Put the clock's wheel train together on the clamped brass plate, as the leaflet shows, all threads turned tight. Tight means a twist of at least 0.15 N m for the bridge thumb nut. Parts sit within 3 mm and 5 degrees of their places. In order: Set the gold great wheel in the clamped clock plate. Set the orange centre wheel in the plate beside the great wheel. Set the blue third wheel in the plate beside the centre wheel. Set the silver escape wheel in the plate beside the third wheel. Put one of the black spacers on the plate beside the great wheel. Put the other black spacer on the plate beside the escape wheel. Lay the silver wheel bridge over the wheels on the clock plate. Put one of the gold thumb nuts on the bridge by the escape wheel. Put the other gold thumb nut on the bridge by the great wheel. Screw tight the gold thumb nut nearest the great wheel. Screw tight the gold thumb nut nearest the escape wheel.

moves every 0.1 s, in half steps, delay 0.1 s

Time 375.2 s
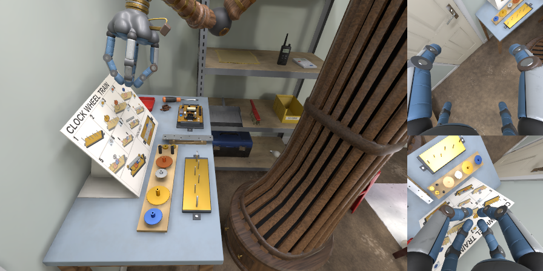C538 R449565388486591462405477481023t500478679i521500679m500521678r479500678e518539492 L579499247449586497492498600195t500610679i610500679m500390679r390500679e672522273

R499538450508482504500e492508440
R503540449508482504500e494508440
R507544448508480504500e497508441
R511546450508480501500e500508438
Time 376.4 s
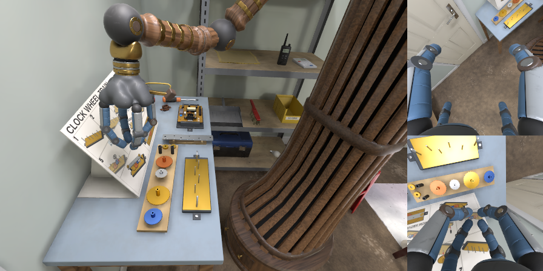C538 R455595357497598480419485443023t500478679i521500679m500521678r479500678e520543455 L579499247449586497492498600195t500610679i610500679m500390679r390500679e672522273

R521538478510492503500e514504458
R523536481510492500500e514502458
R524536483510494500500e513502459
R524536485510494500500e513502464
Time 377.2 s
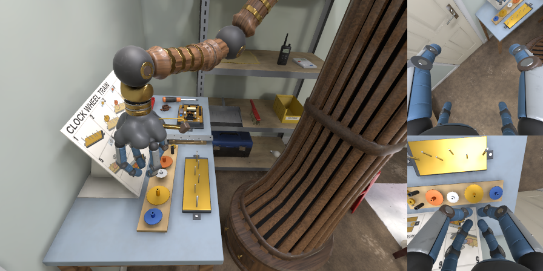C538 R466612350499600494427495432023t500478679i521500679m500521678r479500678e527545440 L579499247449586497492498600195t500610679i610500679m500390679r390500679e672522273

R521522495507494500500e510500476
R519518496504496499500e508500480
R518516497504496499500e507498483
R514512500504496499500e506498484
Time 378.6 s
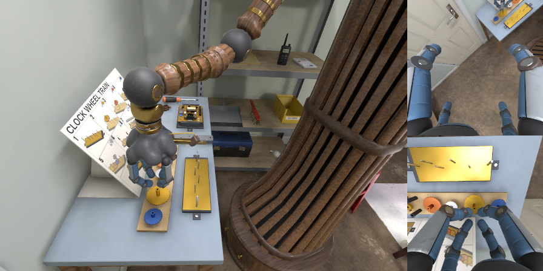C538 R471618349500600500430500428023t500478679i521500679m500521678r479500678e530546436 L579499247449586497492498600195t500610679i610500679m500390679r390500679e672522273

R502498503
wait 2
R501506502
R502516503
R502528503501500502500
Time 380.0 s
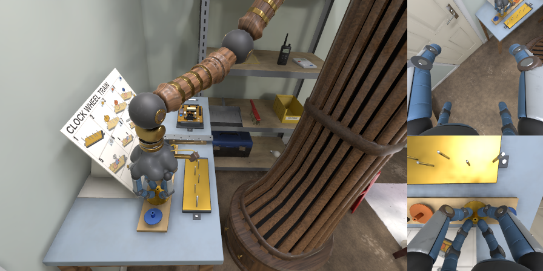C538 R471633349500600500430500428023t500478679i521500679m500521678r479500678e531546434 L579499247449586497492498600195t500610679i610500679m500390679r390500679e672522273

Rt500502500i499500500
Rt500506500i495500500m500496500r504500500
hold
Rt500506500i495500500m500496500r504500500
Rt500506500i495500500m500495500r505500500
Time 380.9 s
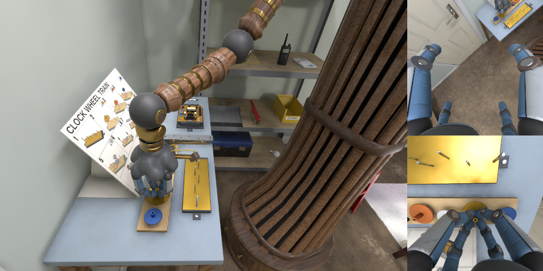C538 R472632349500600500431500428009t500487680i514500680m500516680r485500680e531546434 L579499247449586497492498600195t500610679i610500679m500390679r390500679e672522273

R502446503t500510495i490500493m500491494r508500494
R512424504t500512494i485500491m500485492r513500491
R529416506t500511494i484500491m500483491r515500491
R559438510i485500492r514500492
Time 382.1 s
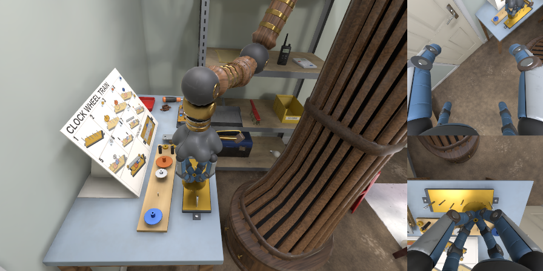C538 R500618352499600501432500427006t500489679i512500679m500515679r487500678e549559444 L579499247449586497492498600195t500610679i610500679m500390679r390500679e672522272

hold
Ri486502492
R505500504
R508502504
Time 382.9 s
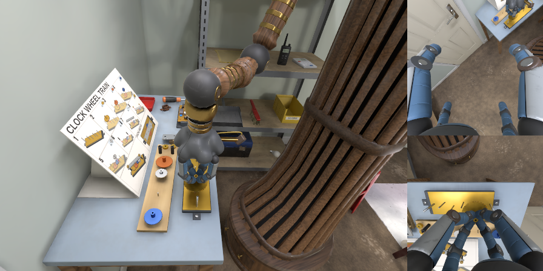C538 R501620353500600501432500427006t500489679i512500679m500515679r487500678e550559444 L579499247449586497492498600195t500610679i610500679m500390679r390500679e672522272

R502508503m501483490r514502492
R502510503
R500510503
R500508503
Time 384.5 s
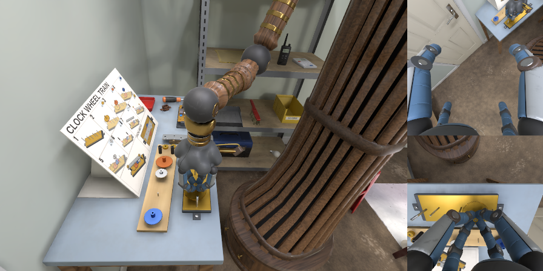C538 R501630353500600501432500427006t500489679i512500679m500515679r486500678e552559444 L579499247449586497492498600195t500610679i610500679m500390679r390500679e672522272

R501508504
R502506503
R501502502
hold
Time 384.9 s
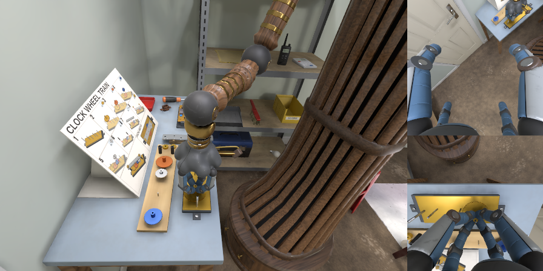C538 R501631353500600501432500427006t500489679i512500679m500515679r486500678e552559444 L579499247449586497492498600195t500610679i610500679m500390679r390500679e672522273

hold
R501498502t499509496m501482489r514503492
hold
hold
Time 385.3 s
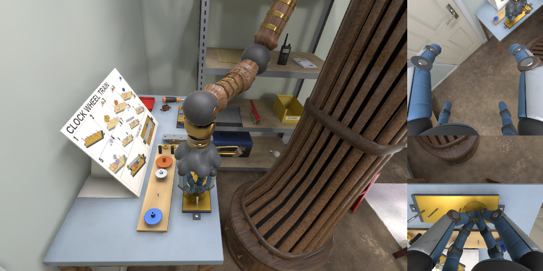C538 R501631353500600501432500427006t500489679i512500679m500515679r486500678e551559444 L579499247449586497492498600195t500610679i610500679m500390679r390500679e672522272

hold
hold
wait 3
Rt499507496i489502494m500484491r513502493
R502502503t500503498i495501497m500493496r505501497
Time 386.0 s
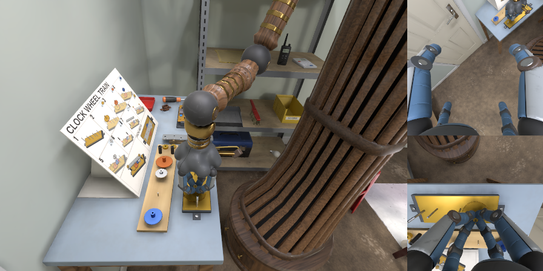C538 R501631353500600501432500427006t500489680i512500679m500515679r486500678e551559444 L579499247449586497492498600195t500610679i610500679m500390679r390500679e672522272

Rt500499500i501500500m500501500r499500500
Rt500499500i501500500r499500500
Rt500498500i502500500m500501500r499500500
R500498503t500498500i502500500m500502500r498500500
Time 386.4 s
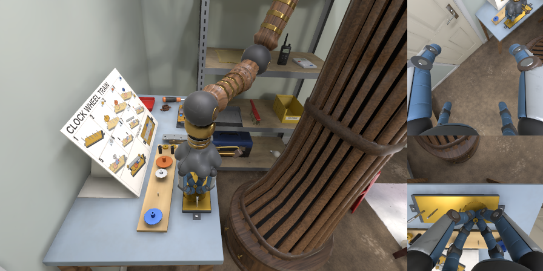C538 R501632353500600501432500427010t500487680i514500679m500517679r484500679e552560444 L579499247449586497492498600195t500610679i610500679m500390679r390500679e672522272

R500492503t500495500i504500500m500504500r496500500
R501484502t500491500i508500500m500508500r492500500
R502464503t500493499i506500500m500505500r494500500
R499444506498500501500m500501500r498500500
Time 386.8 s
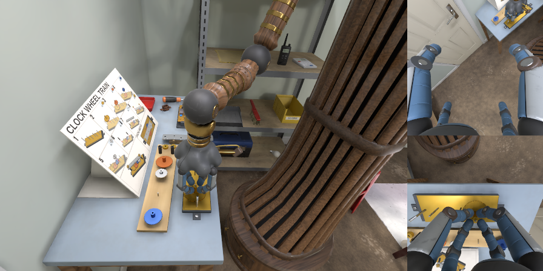C538 R501627353500600500432500427024t500479679i520500679m500523679r478500679e552560444 L579499247449586497492498600195t500610679i610500679m500390679r390500679e672522272

R482434523493502505500
R465436544488502511500i501500500
R449458563486500515500
R438484576486500515500
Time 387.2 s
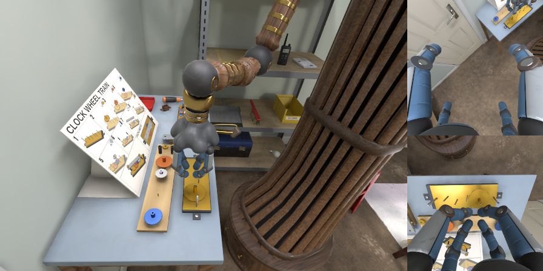C538 R493615361492599492432489428024t500478679i522500679m500522679r479500679e557563451 L579499247449586498492498600195t500610679i610500679m500390679r390500679e672522272

R431502579493502510500
R430512577502502503500
R434520569511502492500
R442524560516502484500
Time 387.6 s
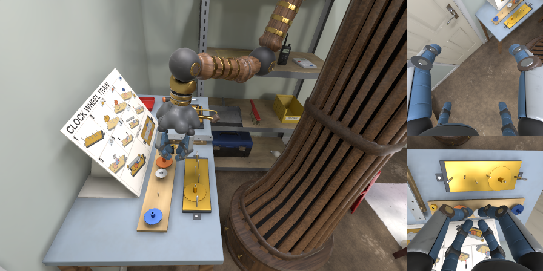C538 R478617377491599492431488429024t500478679i522500679m500522679r479500679e557563456 L579499247449586497492498600195t500610679i610500679m500390679r390500679e672522272

R455520547514502485500
R470512534510500490500
R487504519505500494500
hold
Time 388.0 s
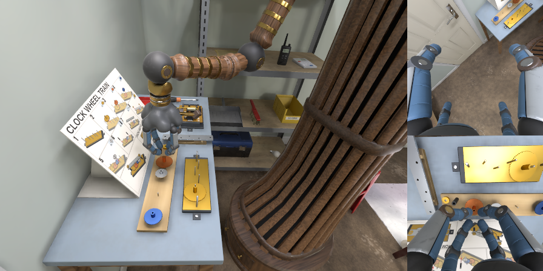C538 R471621385500600500430500428024t500478679i522500679m500522679r479500679e548560455 L579499247449586497492498600195t500610679i610500679m500390679r390500679e672522273

hold
hold
hold
hold
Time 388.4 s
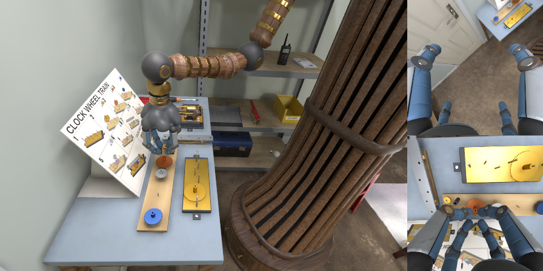C538 R471621385500600500430500429024t500478679i522500679m500522679r479500679e548560455 L579499247449586497492498600195t500610679i610500679m500390679r390500679e672522273

R500500503
R500502503
R501500502
hold
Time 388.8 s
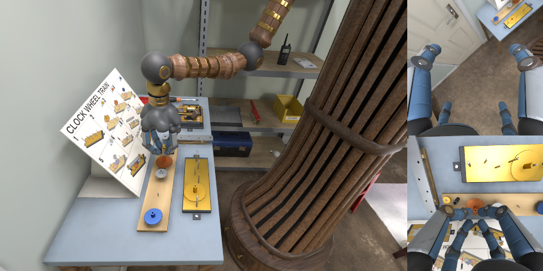C538 R471621385500600500430500429024t500478679i522500679m500522679r479500679e548560455 L579499247449586497492498600195t500610679i610500679m500390679r390500679e672522273

hold
hold
R500512503
R500528503
R502540503
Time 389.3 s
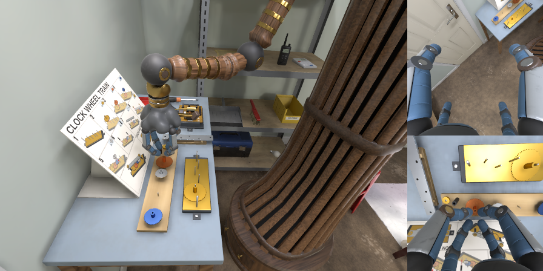C538 R471624385500600501430500429024t500478679i522500679m500522679r479500679e548560454 L579499247449586497492498600195t500610679i610500679m500390679r390500679e672522273

R502544503
R502536503
R501522502
R501510502
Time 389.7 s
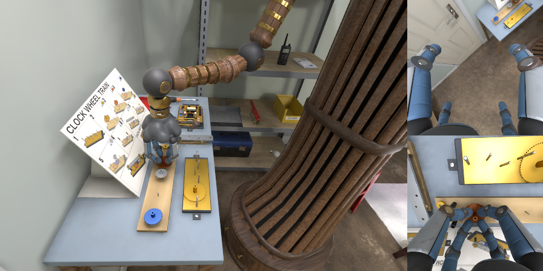C538 R471632385500600501430501429024t500478679i522500679m500522679r479500679e549560454 L579499247449586497492498600195t500610679i610500679m500390679r390500679e672522273

hold
hold
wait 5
Rt500505500i495500500m500494500r504500500
R501498502500498500500
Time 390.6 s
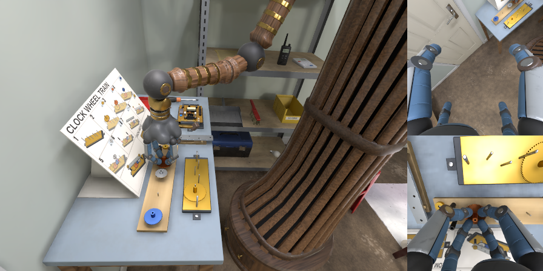C538 R471633385500600500430500429022t500480679i521500679m500521679r479500679e549560454 L579499247449586497492498600195t500610679i610500679m500390679r390500679e672522273

Rt500505500i495500500m500494500r505500500
Rt500505500i494500500m500494499r505500500
Rt500505500i495500500m500494500r505500500
Rt500505500i494500500m500494500r505500500
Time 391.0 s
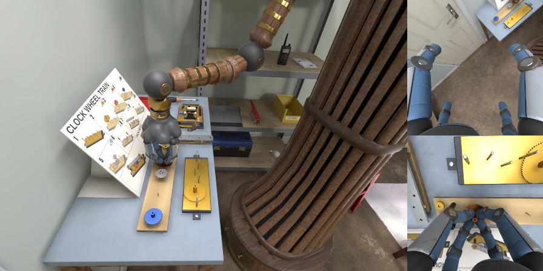C538 R471633385500600501431500428009t500486679i515500680m500515680r485500679e549560454 L579499247449586497492498600195t500610679i610500679m500390679r390500679e672522273

Rt500501499i498500499m500498499r501500499
R502494503500498500500t500505497i493500496m500492495r507500496
R502474503t500509494i487500492m500487491r512500492
R503446500t500511494i485500491m500484490r515500491
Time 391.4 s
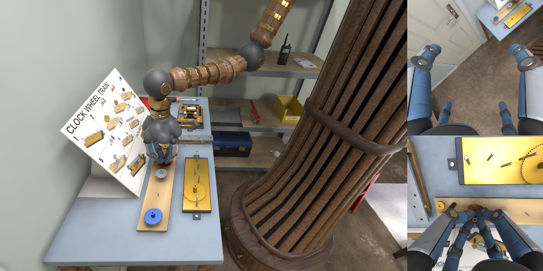C538 R471630385500600501431501427007t500486679i513500679m500513679r486500679e549560454 L579499247449586497492498600195t500610679i610500679m500390679r390500679e672522273

R513426494
R530422484t500510494e496498501
R556444465500498500500
R576472451500496500500
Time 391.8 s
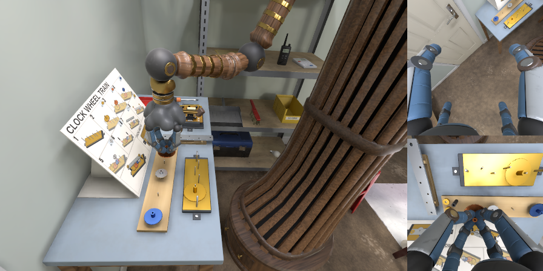C538 R478615380499600500432500427006t500487679i513500679m500513679r486500678e550561454 L579499247449586497492498600195t500610679i610500679m500390679r390500679e672522273

R587492446500494500500
R585502447500494500500
R577508450
R568510457499496498500
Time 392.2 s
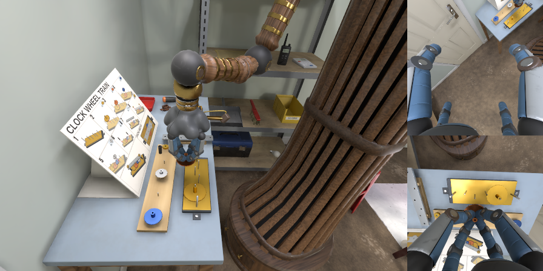C538 R496615368499600501434500425006t500487679i513500679m500513679r486500678e557562451 L579499247449586497492498600195t500610679i610500679m500390679r390500679e672522272

R549516473
R530522484
R514514492
hold
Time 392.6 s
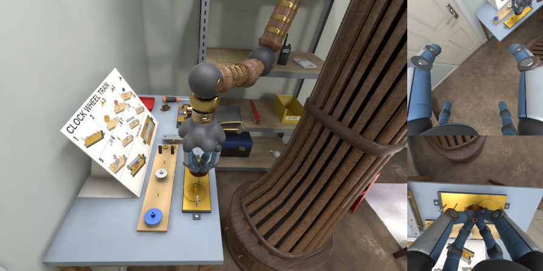C538 R503620363500600500435500424006t500487679i513500679m500513679r486500678e559563450 L579499247449586497492498600195t500610679i610500679m500390679r390500679e672522272

hold
R501498504
R501500504
R501502502
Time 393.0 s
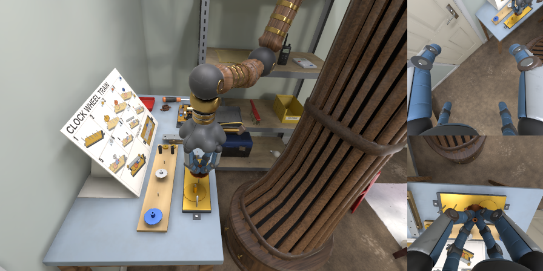C538 R503620363500600500435500424006t500487679i513500679m500513679r486500678e559563450 L579499247449586497492498600195t500610679i610500679m500390679r390500679e672522272

R501506502
R501508502
R501508502
R502508503
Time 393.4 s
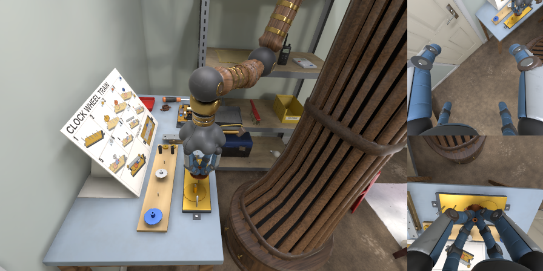C538 R503622363500600500435500424006t500487679i513500679m500513679r486500678e559563450 L579499247449586497492498600195t500610679i610500679m500390679r390500679e672522272

R502510503
R500510503
R500508503
R501508502
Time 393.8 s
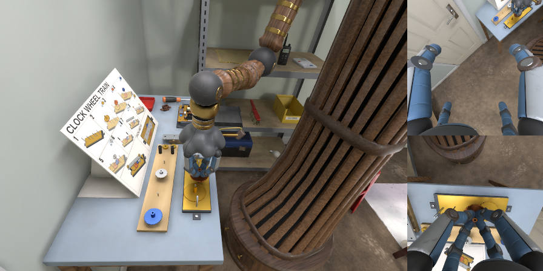C538 R503624363500600500435500424006t500487679i513500679m500513679r486500678e560563450 L579499247449586497492498600195t500610679i610500679m500390679r390500679e672522272

R502510503
R502510503
R502508503
R501508502
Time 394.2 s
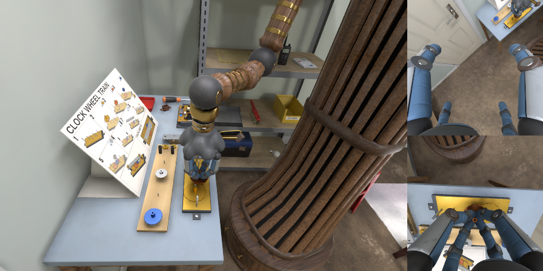C538 R503627363500600500435500424006t500487679i513500679m500513679r486500678e560563451 L579499247449586497492498600195t500610679i610500679m500390679r390500679e672522272

R501508502
R500508503
R501510504
R502510503
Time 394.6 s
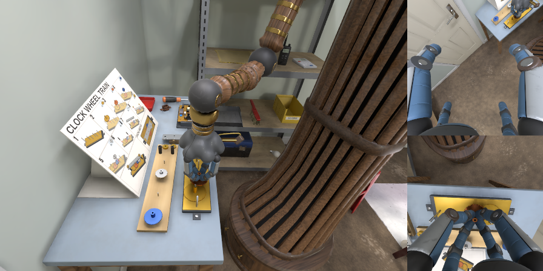C538 R503629363500600500435500424006t500487679i513500679m500513679r486500678e560563451 L579499247449586497492498600195t500610679i610500679m500390679r390500679e672522272

R501508502
R501508502
R501510502
R502508503
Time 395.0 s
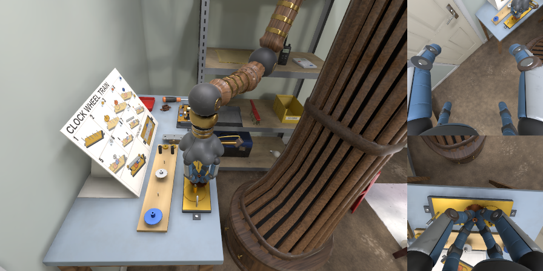C538 R503632363500600500435500424006t500487679i513500679m500513679r486500678e560563451 L579499247449586497492498600195t500610679i610500679m500390679r390500679e672522272

hold
hold
hold
Rt500506497i492499496m500491495r507500496
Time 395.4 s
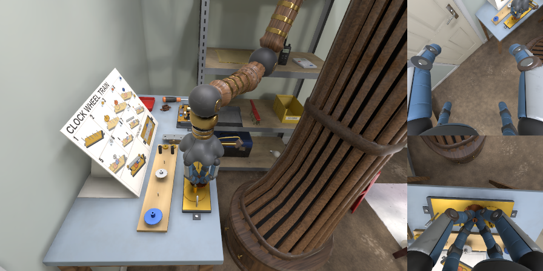C538 R503632363500600500435500424006t500487678i513500679m500513679r486500678e561563451 L579499247449586497492498600195t500610679i610500679m500390679r390500679e672522272

Rt500501500i499500500m500499500r501500500
Rt500499500i501500500m500501500r499500500
Rt500498500i502500500m500501500r499500500
R501500502t500498499i502500499m500502499r498500499
R501496502t500497499i503500499m500502499r498500499
R500492503t500494500i507500500m500507500r493500500
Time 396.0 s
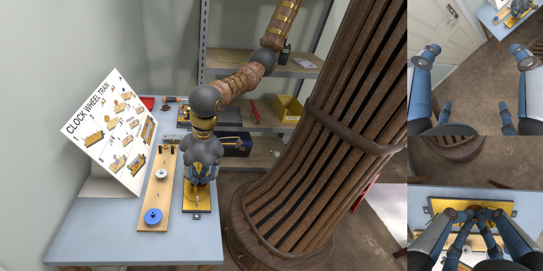C538 R503632363500600500435500424012t500484678i515500679m500516679r484500678e561563451 L579499247449586497492498600195t500610679i610500679m500390679r390500679e672522272

R500486503m500506500
R501468502r496500501
R500448500
R490434490497500502500
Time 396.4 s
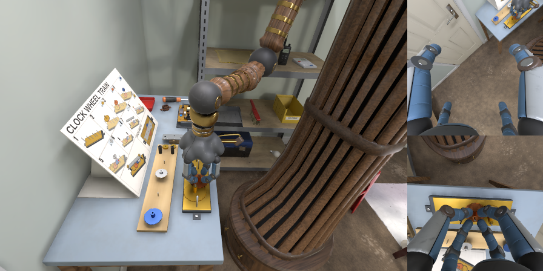C538 R503627363500600500435500424023t500479679i521500679m500521679r478500679e560563450 L579499247449586497492498600195t500610679i610500679m500390679r390500679e672522272

R477432477492500506500
R459452460485502513500
R447476447480504517500
R443492440484504512500
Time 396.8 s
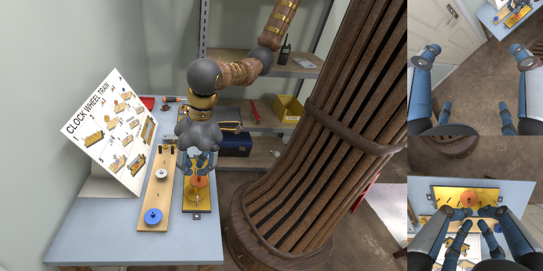C538 R496615355492599492435489425023t500479679i522500679m500522679r478500679e556562448 L579499247449586497492498600195t500610679i610500679m500390679r390500679e672522272

R440500437492504506500
R438508434500504500500e416454447
R439514435505504494500
R446518445510504490500
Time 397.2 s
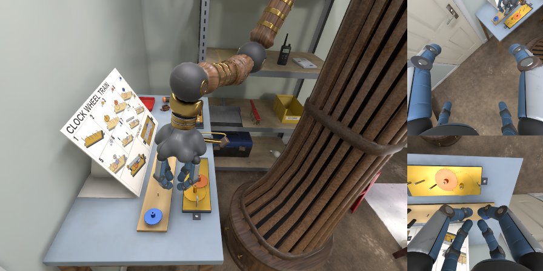C538 R483616341490599489433485427023t500479679i522500679m500522679r478500679e539552437 L579499247449586497492498600195t500610679i610500679m500390679r390500679e672522272

R455518454512502489500
R466514463510502490500
R473510472509502491500
R484506484505502494500
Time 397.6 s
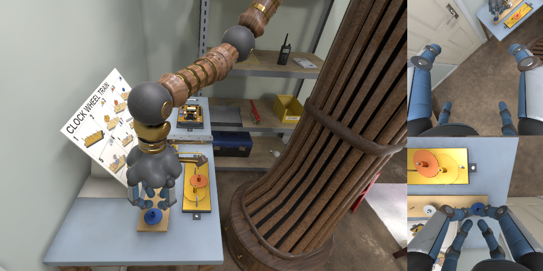C538 R473620331498600499431498428023t500479679i522500679m500522679r478500679e527537420 L579499247449586497492498600195t500610679i610500679m500390679r390500679e672522272

R494498495
hold
R501498504
hold
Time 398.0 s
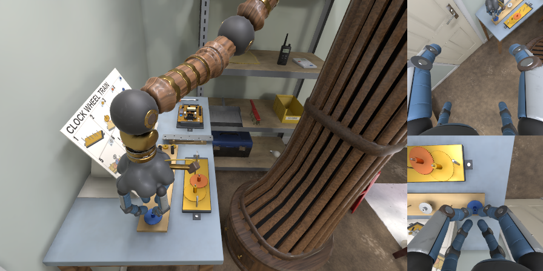C538 R472621329500600501430500429023t500479679i522500679m500522679r478500679e526535417 L579499247449586497492498600195t500610679i610500679m500390679r390500679e672522272

hold
R502512503
R502526503
R502538503
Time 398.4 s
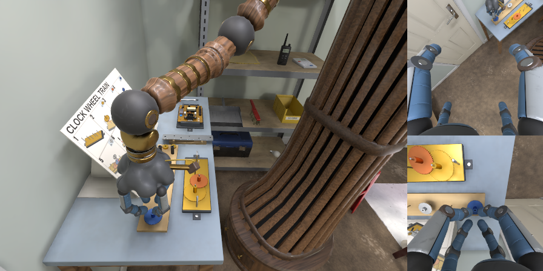C538 R472623329500600501430500429023t500479679i522500679m500522679r478500679e526534416 L579499247449586497492498600195t500610679i610500679m500390679r390500679e672522272

R501542504
R501534504
R502520503
R502508503
